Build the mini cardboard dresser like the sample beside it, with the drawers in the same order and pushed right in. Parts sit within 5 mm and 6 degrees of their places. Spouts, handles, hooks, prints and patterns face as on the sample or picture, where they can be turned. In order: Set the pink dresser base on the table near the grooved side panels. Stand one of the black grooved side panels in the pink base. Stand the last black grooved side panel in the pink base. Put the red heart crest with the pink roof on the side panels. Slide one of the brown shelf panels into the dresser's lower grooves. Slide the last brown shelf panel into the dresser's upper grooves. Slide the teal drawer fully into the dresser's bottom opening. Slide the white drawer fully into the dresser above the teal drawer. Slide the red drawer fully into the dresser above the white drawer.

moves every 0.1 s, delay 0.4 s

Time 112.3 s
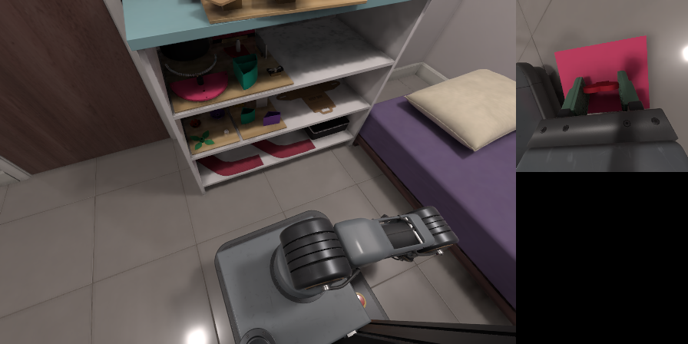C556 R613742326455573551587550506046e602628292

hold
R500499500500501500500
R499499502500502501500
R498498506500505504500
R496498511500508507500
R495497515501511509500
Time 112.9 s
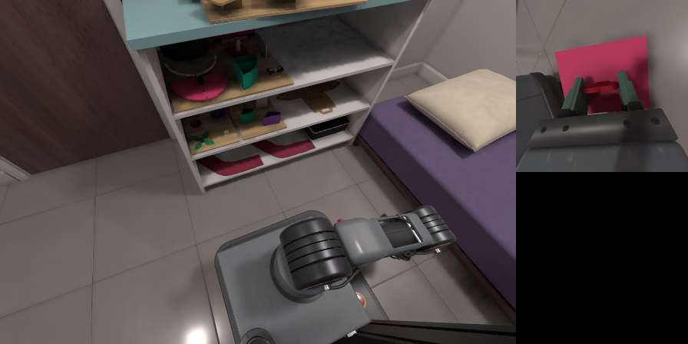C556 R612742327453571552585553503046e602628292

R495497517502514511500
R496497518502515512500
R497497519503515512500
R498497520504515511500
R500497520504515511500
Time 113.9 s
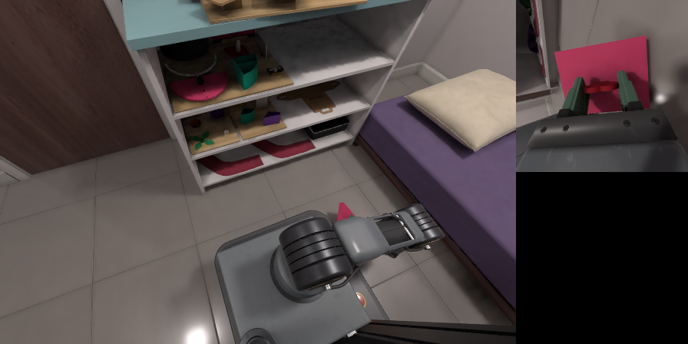C556 R609739342460553575559578477046e599634296

R509486516508514509500
R510480514508514509500
R509475512508512509500
R506470509509508508500
R503467506509505508500
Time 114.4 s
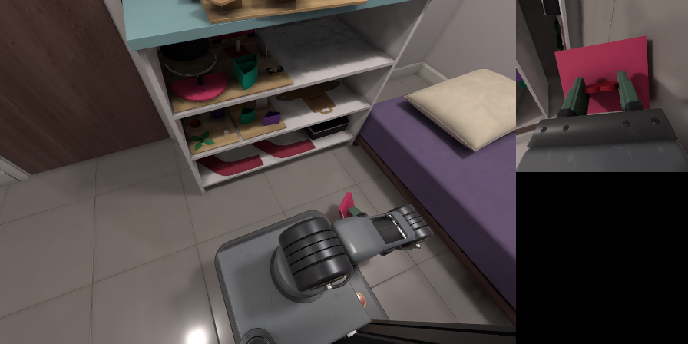C556 R613735353475535590534590474046e597638298

R502468503508503507500
R502472502506501506500
R501481501504500504500
R500490501503500502500
hold
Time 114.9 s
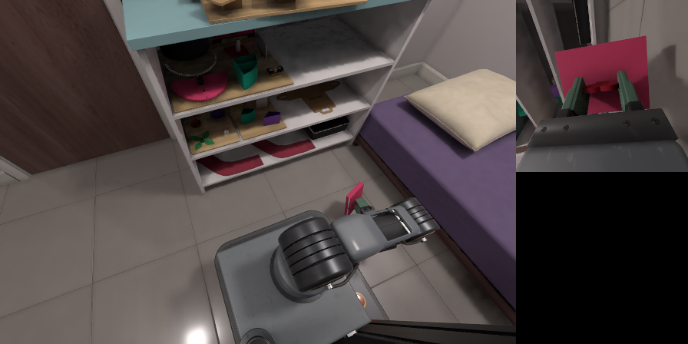C556 R615721357485520597517597482046e600629300

R500499500
hold
hold
hold
R500498500
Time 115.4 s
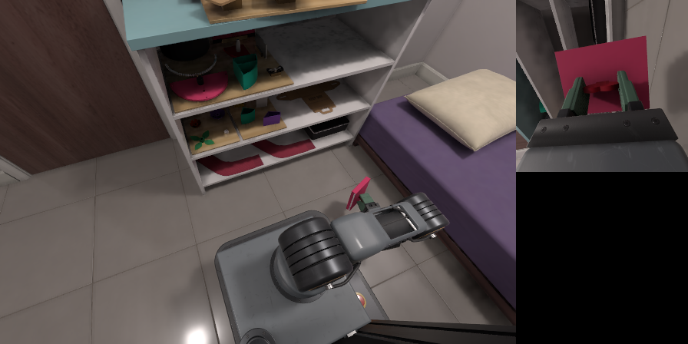C556 R616714358485514598512598488046e600626300

R500495500e500494501
R500491501e500491500
R500488500e500488500
R500485500e500484500
R500482500e500481500
R500478500e500477500
R500477500e500476500
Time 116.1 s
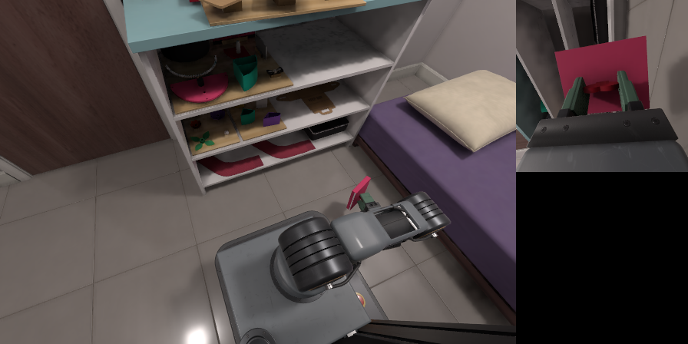C556 R616714358485514598513598488046e600625300

R500478500e500477500
R500480500e500479500
R500482500e500482500
R500482500e500482500
R500482500e500482500
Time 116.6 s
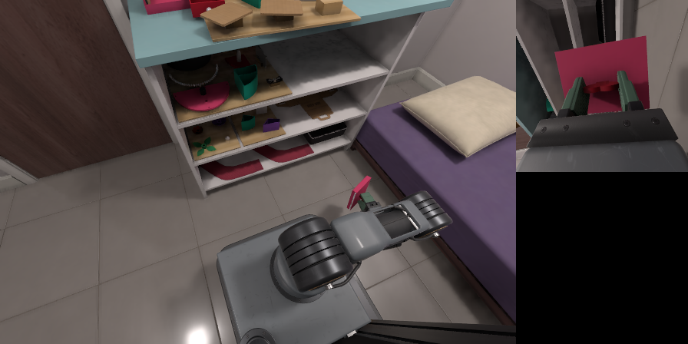C556 R616712358485514598512598488046e601624300

R500482500e500482500
R500484500e499483500
R500482500e499481500
R500479500e500479500
R500479500e500478500
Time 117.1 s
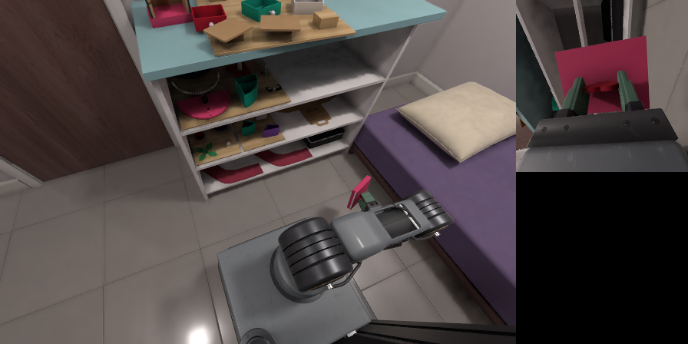C556 R616712358485514598512598488046e601624300

R500480500e500480500
R500481500e499480501
R500480500e500480500
R500482500e499481501
R500481500e500481500
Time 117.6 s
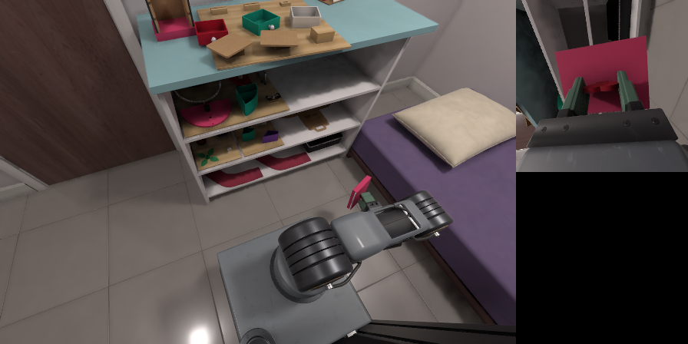C556 R616712358485514598512598488046e601624300

R500483500e499481500
R500482500e499482501
R500479500e500478500
R500481500e500480500
R500482500e500482500
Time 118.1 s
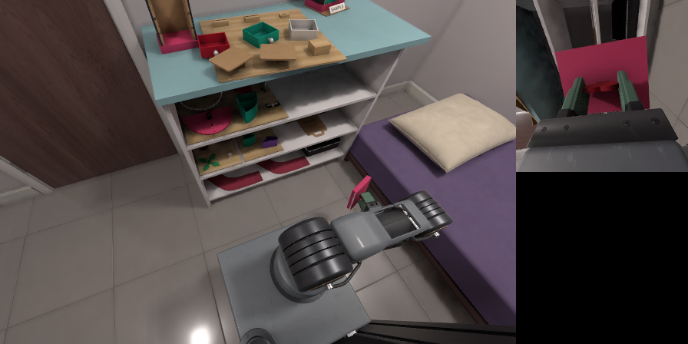C556 R616712358485514598512598488046e601624300

R500481500e500481500
R500481500e500481500
R500484500e499483500
R500482500e499481500
R500478500e500477500
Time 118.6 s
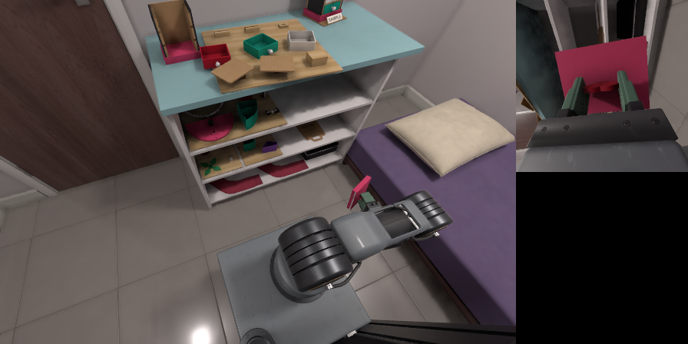C556 R616712358485514598512598488046e601624300

R500480500e500479500
R500482500e500482500
R500482500e500482500
R500483500e500483500
R500484500e499483501
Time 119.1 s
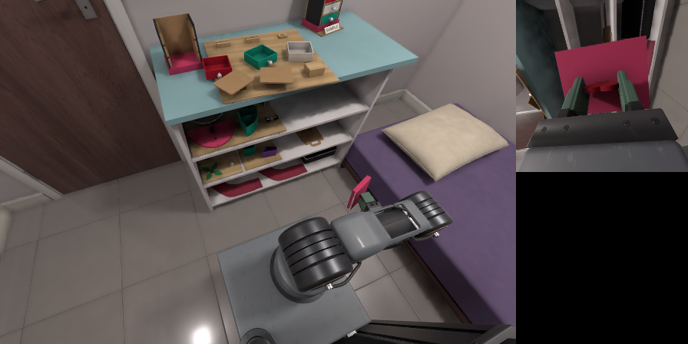C556 R616712358485514598512598488046e601625300

R500482500e500482500
R500482500e499481501
R500481500e500481500
R500482500e500482500
R500483500e500483500
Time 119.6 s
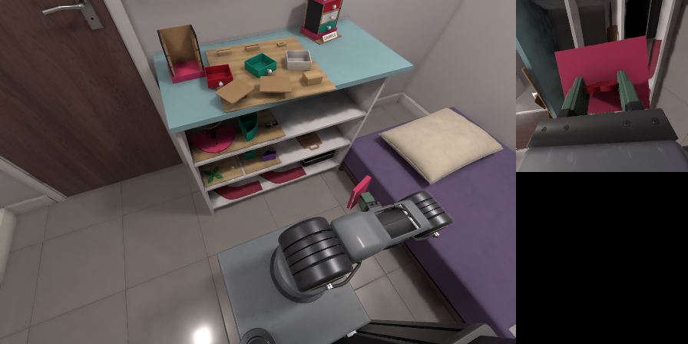C556 R616712358485514598512598488046e601624300

R500485500e499484500
R500482500e499482501
R500479500e500479500
R500480500e500479500
R500483500e500483500
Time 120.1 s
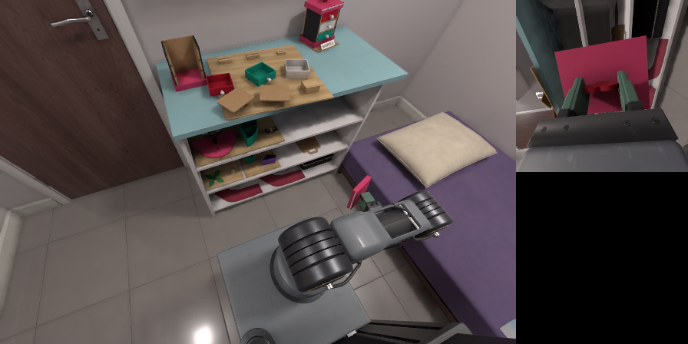C556 R616712358485514598512598488046e601624300

R500487500e499487500
R500490500e498490500
R500494500
hold
hold
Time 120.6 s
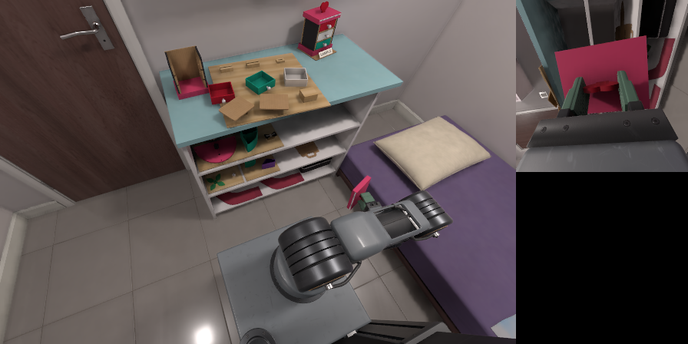C556 R616713358485514598513598488046e601625300

hold
hold
hold
hold
B502500500
B503500500
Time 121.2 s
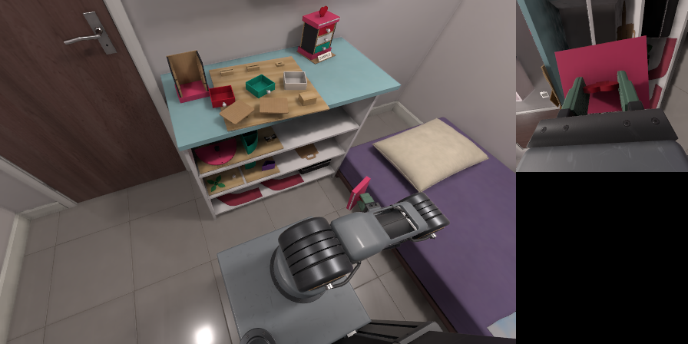C556 R616714358485514598512598488046e600626300

B505500500
B506500500
B508500500
B509500500
B510500500
B510500500
B511500500
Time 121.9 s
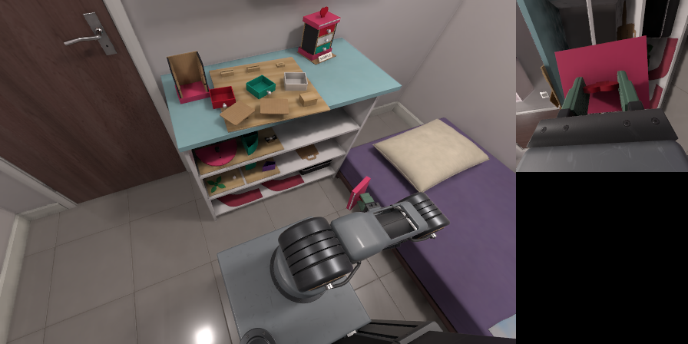C556 R616714358485514598512598488046e600626300

B511500500
B510500500
B509500500
B509500500
B508500500
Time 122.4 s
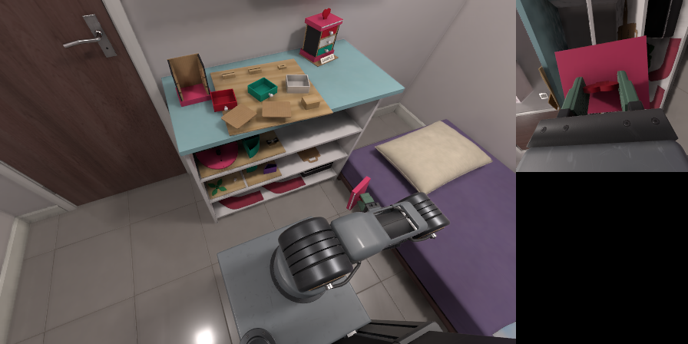C556 R616714358485514598512598488046e600626301

B506500500
B504500500
B503500500
hold
B501500500
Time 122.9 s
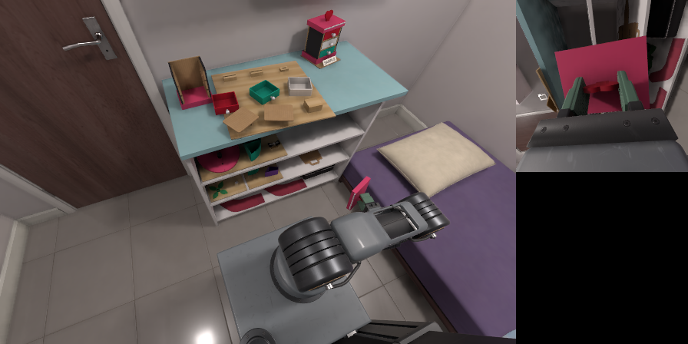C556 R616714358485514598512598488046e600626300

B502500500
B504500500
B506500500
B507500500
B508500500
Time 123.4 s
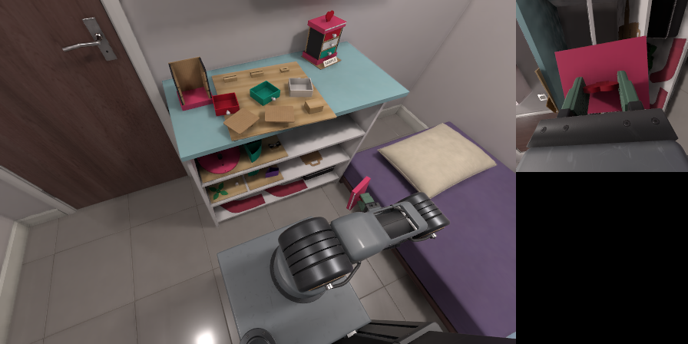C556 R616714358485514598512598488046e600626300

B509500500
B509500500
B510500500
B510500500
B511500500
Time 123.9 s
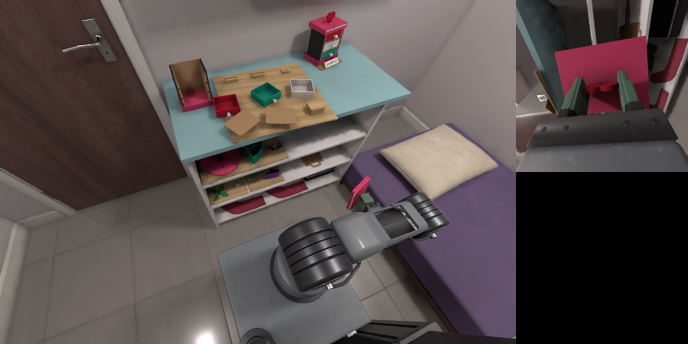C556 R616714358485514598512598488046e600626300

B510500500
B510500500
B508500500
B507500500
B506500500
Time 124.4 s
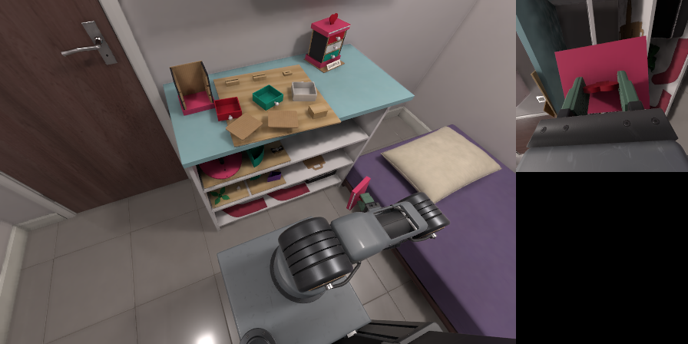C556 R616714358485514598512598488046e600626301

B505500500
hold
B501500500
B501500500
B503500500
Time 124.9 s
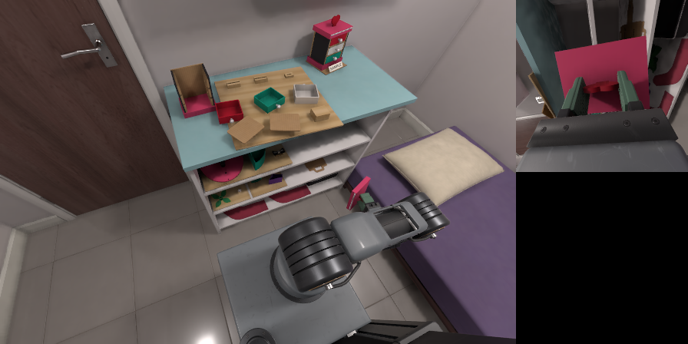C556 R616714358485514598512598488046e600626300

B504500500
B505500500
B507500500
B508500500
B509500500
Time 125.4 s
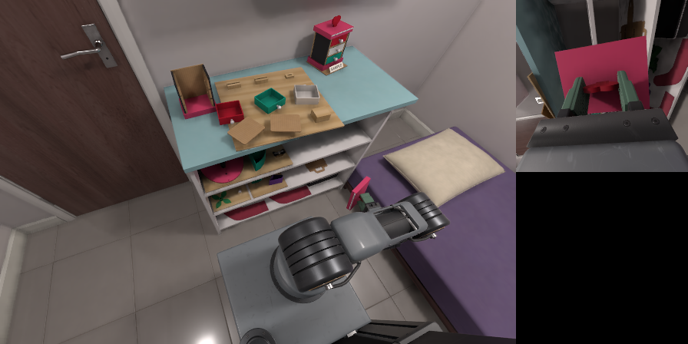C556 R616714358485514598512598488046e600626300

B510500500
B511500500
B511500500
B510500500
B510500500
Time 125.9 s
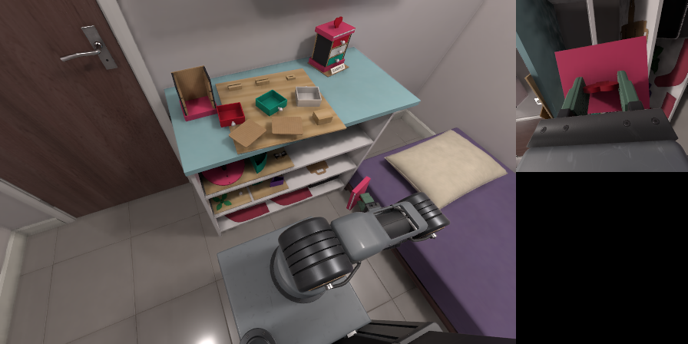C556 R616714358485514598512598488046e600626300

B509500500
B509500500
B507500500
B506500500
B505500500
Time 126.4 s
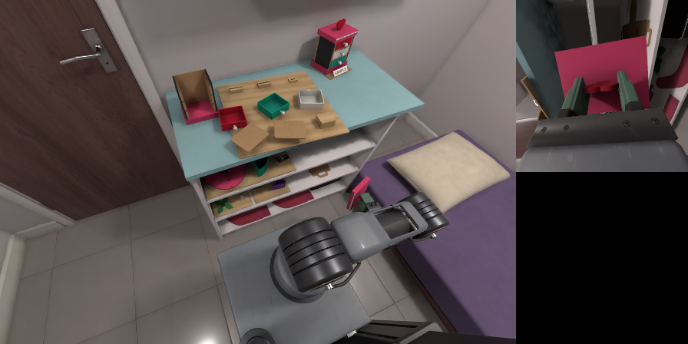C556 R616714358485514598512598488046e600626300

hold
hold
B501500500
B503500500
B506500500
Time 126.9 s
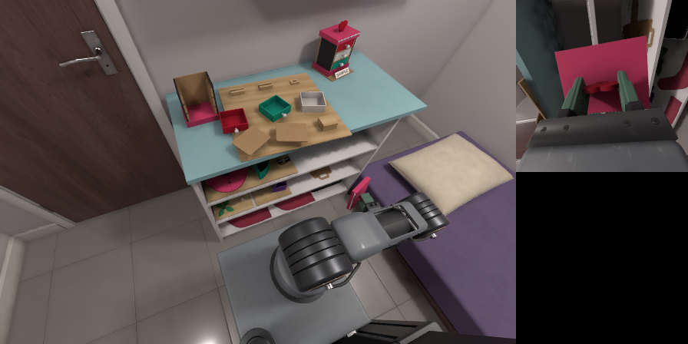C556 R616714358485514598512598488046e600626300

B508500500
B509500500
B509500500
B509500500
B509500500
